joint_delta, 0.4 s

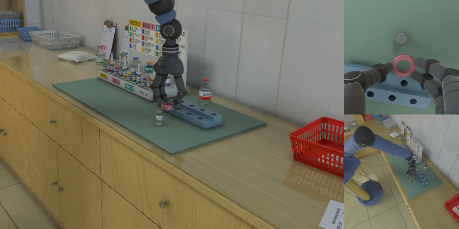R joints 18 127 -73 105 -33 21 31, 220 -933 82, 1 -2 -100, 55 84 -1, 37, tips 0 -28 177, 15 34 178, -15 29 178. Torso joints 662. Base. Camera -1157 -1157 544, 93 14 -34, 17 -99 4

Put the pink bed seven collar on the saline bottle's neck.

R474526615547437514529485t500506498i500497499m500496499 B500500500
